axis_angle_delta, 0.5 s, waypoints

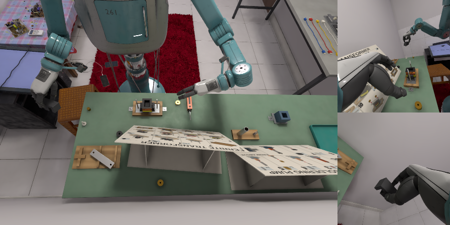R 437 -318 971, 24 -35 -91, 84 -39 38, 16, tips 16 24 124, 16 66 125, 7 45 63. L 437 243 970, -26 -50 -83, -47 81 -34, 72, tips 15 -3 125, 23 -90 126, 6 -90 126. Base. Camera 794 88 1558, -42 10 -90, 12 99 6

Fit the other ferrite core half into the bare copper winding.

right position: -0.1 5.5 -1.5; rotation: 0.05 0.66 0.75 30.3; gripper: 0.1; thumb: 0.1 1.3 -0.3; index: 0.2 -1.2 -0.3; middle: 0.0 0.0 0.0
left position: 0.0 0.0 0.0; gripper: 7.2; thumb: 0.0 0.0 0.0; index: 0.0 0.0 0.0; middle: 0.0 0.0 0.0
base: 0.0 0.0 0.0
